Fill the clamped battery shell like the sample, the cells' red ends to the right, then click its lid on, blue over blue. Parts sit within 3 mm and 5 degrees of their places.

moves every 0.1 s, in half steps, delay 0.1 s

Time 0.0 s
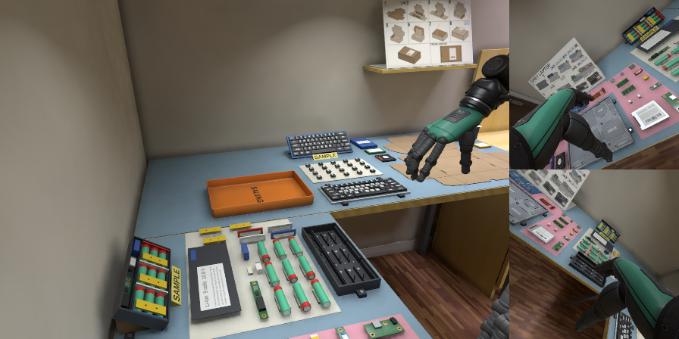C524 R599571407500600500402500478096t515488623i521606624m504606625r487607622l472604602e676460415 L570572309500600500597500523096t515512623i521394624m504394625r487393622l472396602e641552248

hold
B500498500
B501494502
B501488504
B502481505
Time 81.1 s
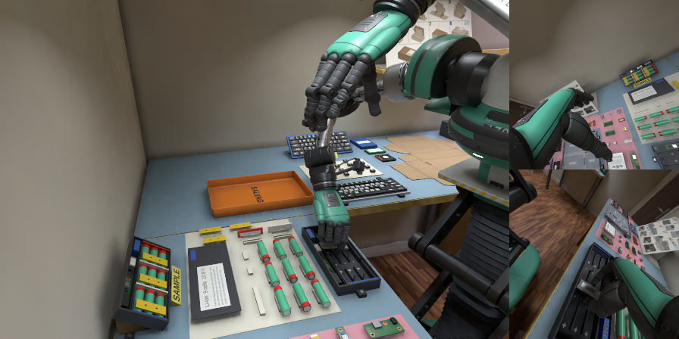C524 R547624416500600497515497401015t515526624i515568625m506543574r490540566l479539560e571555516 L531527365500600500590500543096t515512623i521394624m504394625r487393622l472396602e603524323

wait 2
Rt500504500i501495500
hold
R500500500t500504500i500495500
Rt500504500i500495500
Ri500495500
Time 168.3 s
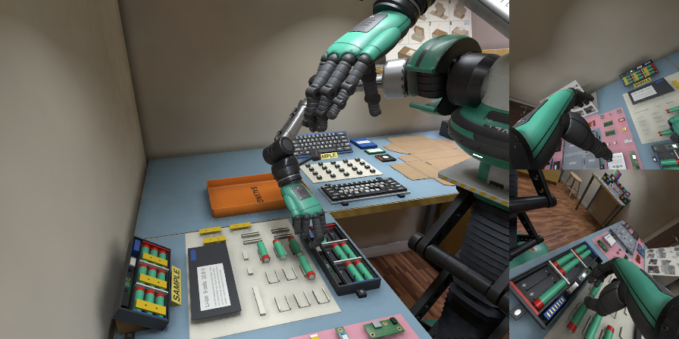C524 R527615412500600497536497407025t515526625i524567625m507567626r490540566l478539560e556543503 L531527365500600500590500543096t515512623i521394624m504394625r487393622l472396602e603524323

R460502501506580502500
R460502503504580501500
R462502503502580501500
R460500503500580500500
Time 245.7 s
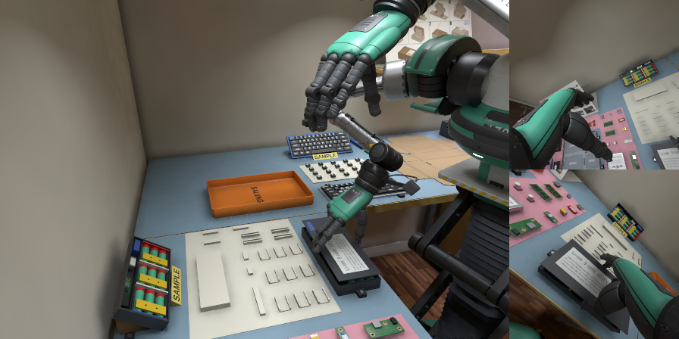C524 R552618410504600502406505467096t517517626i525634607m502624622r490540566l478539559e555548499 L531527365500600500590500543096t515512623i521394624m504394625r487393622l472396602e603524323

R502510499501500498500
R502512499
R500512500
R500510500
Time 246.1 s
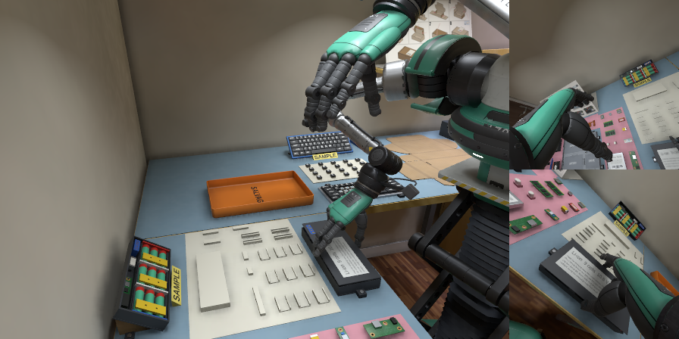C524 R552621410505600502406506467096t517517626i525634607m502624622r490540566l478539559e555549498 L531527365500600500590500543096t515512623i521394624m504394625r487393622l472396602e603524323

R500508500
R500508500
hold
R499504502t500511499
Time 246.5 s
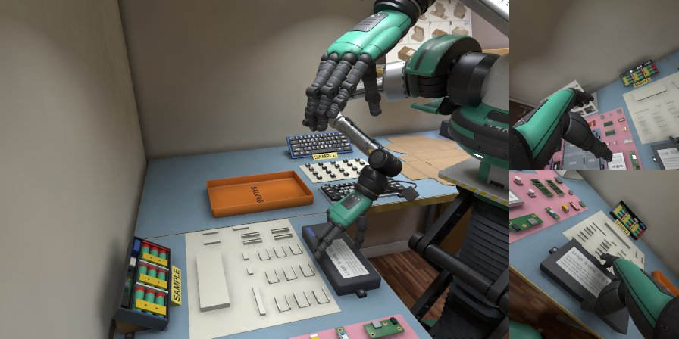C524 R552622410505600502406506467096t517517626i525634607m502624622r490540566l478539559e555550498 L531527365500600500590500543096t515512623i521394624m504394625r487393622l472396602e603524323

Rt500512499
hold
Rt499498498m500506497
Rt499495499
Rt499489499m500506497
Rt500489499m500504498
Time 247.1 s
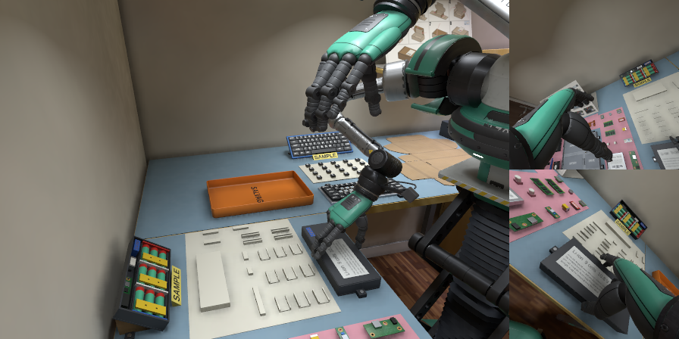C524 R552622410505600502406506467096t517514625i525634607m502629619r490540566l478539559e555550498 L531527365500600500590500543096t515512623i521394624m504394625r487393622l472396602e603524323

Rt499489499m501502499
Rt499492499m501502499
Rm501501500
Rt499498500m501501500
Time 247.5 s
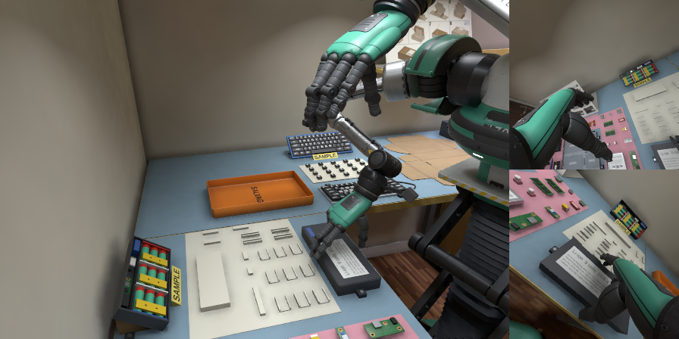C524 R552622410505600502406506467096t515502624i525634607m503633617r490540566l478539559e555550498 L531527365500600500590500543096t515512623i521394624m504394625r487393622l472396602e603524323

Rt500501500
R500500500t500502500
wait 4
R500490500
R500482500
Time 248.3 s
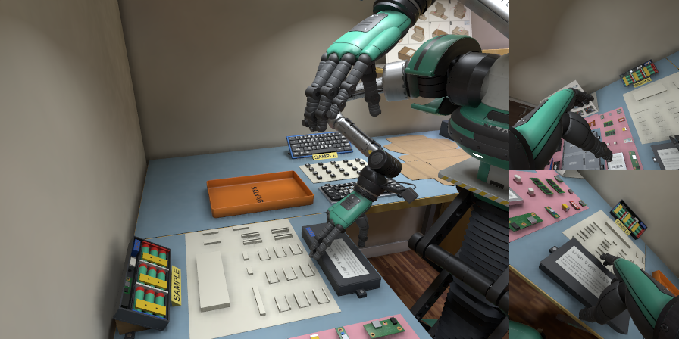C524 R552622410505600502406506467096t515503624i525634607m504633618r490540566l478539559e555550498 L531527365500600500590500543096t515512623i521394624m504394625r487393622l472396602e603524323

R494476498
R488478497499500502500
R467484490499502504500
R448492487499504504500e492488491
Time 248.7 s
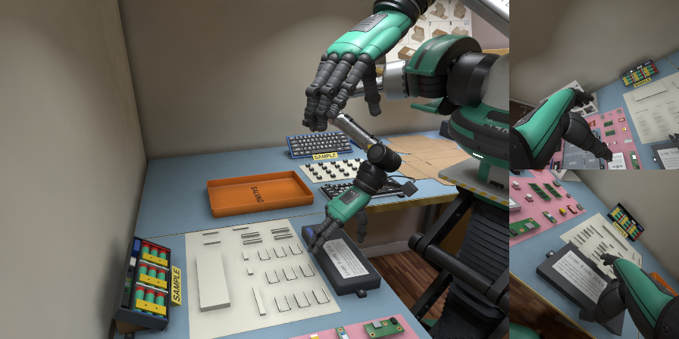C524 R550618410504600502406505467096t515503624i525634607m504633618r490540566l478539559e555549499 L531527365500600500590500543096t515512623i521394624m504394625r487393622l472396602e603524323

R436496483499504504500e489488486
R436496483498504506500
R454500486
R473502492
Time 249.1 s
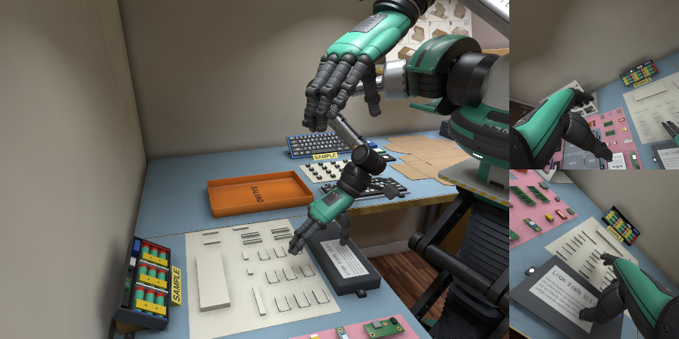C524 R538617407501600501405502470096t515503624i525634607m504633618r490540566l478539559e553547497 L531527365500600500590500543096t515512623i521394624m504394625r487393622l472396602e603524323

R488504497499500502500
R496504499
hold
hold
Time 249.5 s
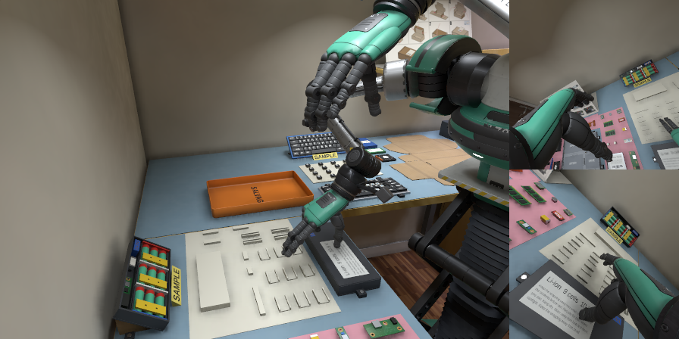C524 R535618406501600501405501470096t515503624i525634607m504633618r490540566l478539559e552547496 L531527365500600500590500543096t515512623i521394624m504394625r487393622l472396602e603524323

hold
R502502501
R502506501
R500508500
R500510500
R500514500t501503501
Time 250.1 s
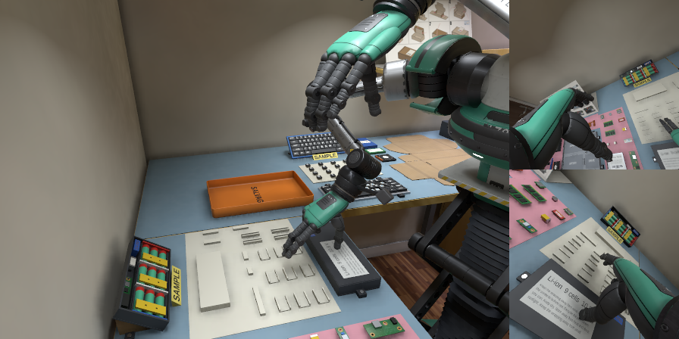C524 R535619406501600501405501470096t515502624i525634607m504633618r490540566l478539559e552548495 L531527365500600500590500543096t515512623i521394624m504394625r487393622l472396602e603524323

R501518502t503505501
R501522502t505505501
R503526503
R503530503
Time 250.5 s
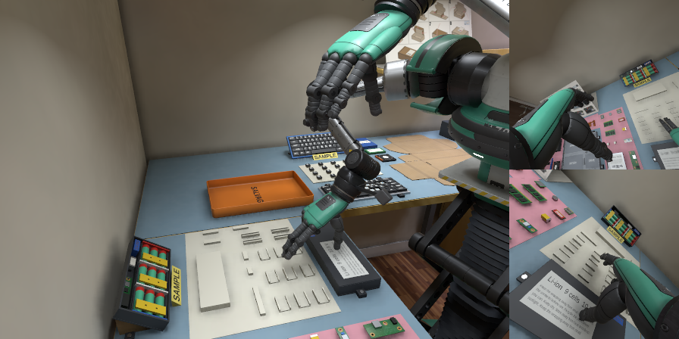C524 R535619406502600501405502470096t514502625i525634607m504633618r490540566l478539559e552548495 L531527365500600500590500543096t515512623i521394624m504394625r487393622l472396602e603524323

R503534503499500504500t505505501
R499500502499500502500
Rt505504501
R498500499t504504501
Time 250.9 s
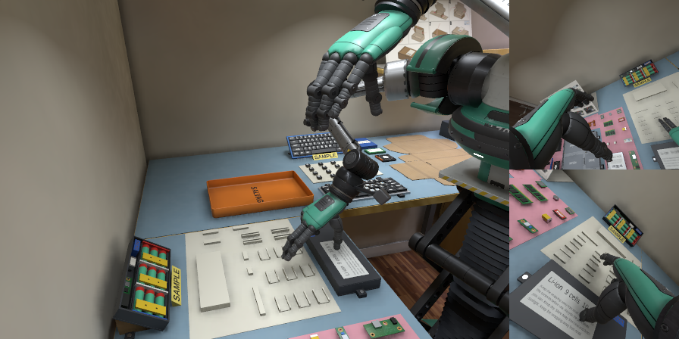C524 R535619406504600501405505469096t517505625i525634607m504633618r490540566l478539559e553548496 L531527365500600500590500543096t515512623i521394624m504394625r487393622l472396602e603525323

Rt499499500
Rt500498500
Rt500495499
R504500501499500504500t497496499i499462519m503461509
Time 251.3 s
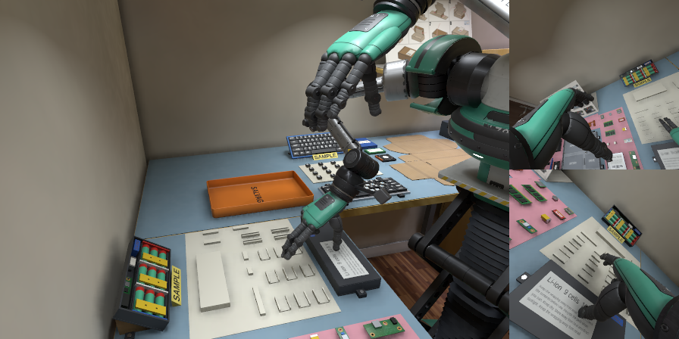C524 R535619406502600501405502469096t517505625i525634607m504633618r490540566l478539559e553548496 L531527365500600500590500543096t515512623i521394624m504394625r487393622l472396602e603524323

R503490503t497490498i499464518m503467508
R501474502t497484498i499477513m502479504
R498450499501500498500t499486498i500500501m500502499
R497438497t500493499
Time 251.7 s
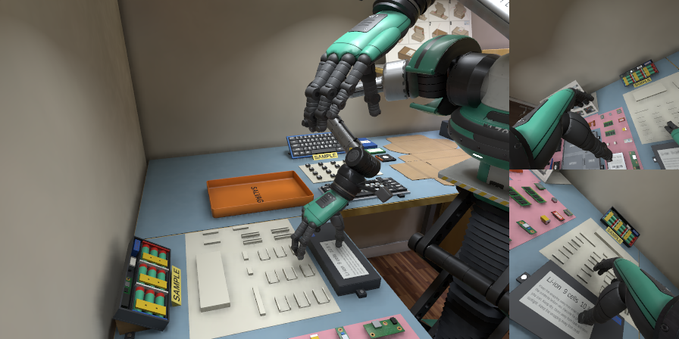C524 R535617406501600500405501470092t514494624i524601625m507601626r490540566l478539559e553547497 L531527365500600500590500543096t515512623i521394624m504394625r487393622l472396602e603524323

R491436495t501499500
R485442494500498500500e495472503
R479446492500496500500
R476450491499496502500
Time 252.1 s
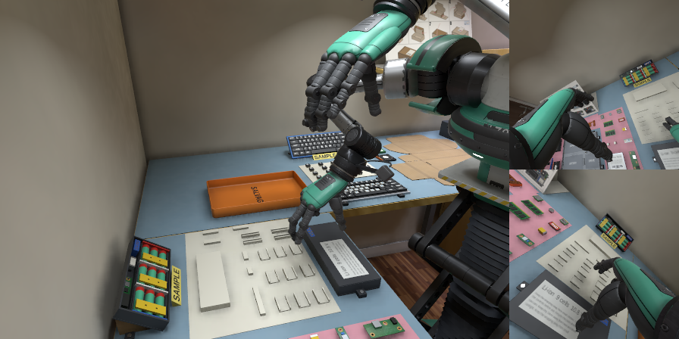C524 R533604405502600501405502469096t515487623i524606624m506606625r490540566l478539559e552541497 L531527365500600500590500543096t515512623i521394624m504394625r487393622l472396602e603524323

R478456491
R483466493499498502500
R489478495
R494490498
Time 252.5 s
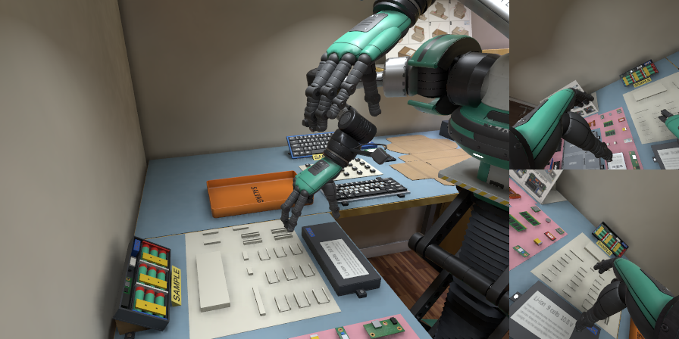C524 R529596403501600500406501467096t515487623i524606624m506606625r490540566l478539559e551539497 L531527365500600500590500543096t515512623i521394624m504394625r487393622l472396602e603524323

hold
hold
hold
hold
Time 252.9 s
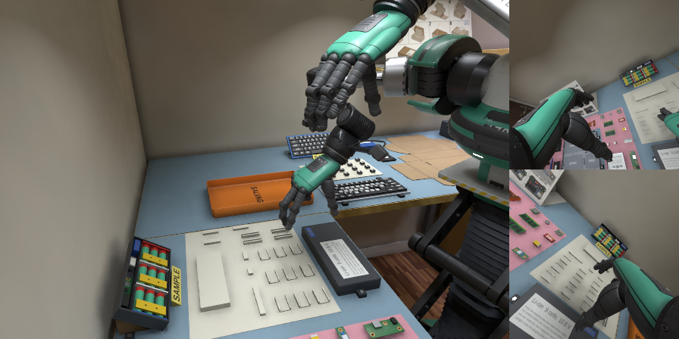C524 R528595403501600500406501467096t515487623i524606624m506606625r490540566l478539559e551539497 L531527365500600500590500543096t515512623i521394624m504394625r487393622l472396602e603524323

hold
hold
hold
hold
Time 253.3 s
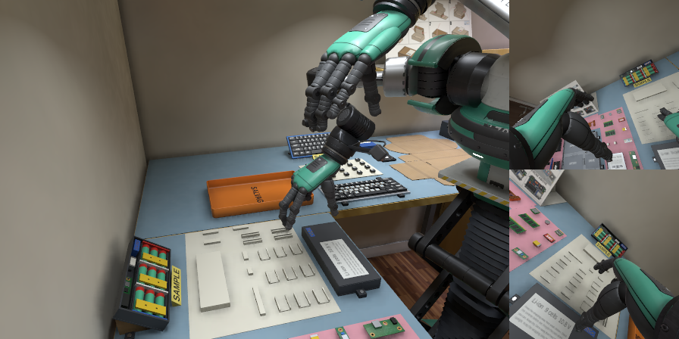C524 R528595403501600500406501467096t515487623i524606624m506606625r490540566l478539559e551539497 L531527365500600500590500543096t515512623i521394624m504394625r487393622l472396602e603524323

hold
hold
hold
hold
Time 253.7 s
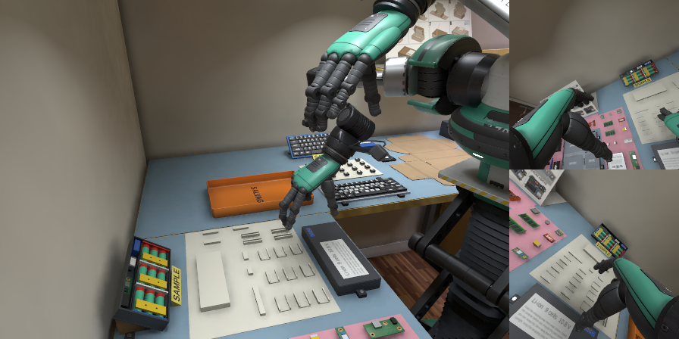C524 R528595403501600500406501467096t515487623i524606624m506606625r490540566l478539559e551539497 L531527365500600500590500543096t515512623i521394624m504394625r487393622l472396602e603524323

done
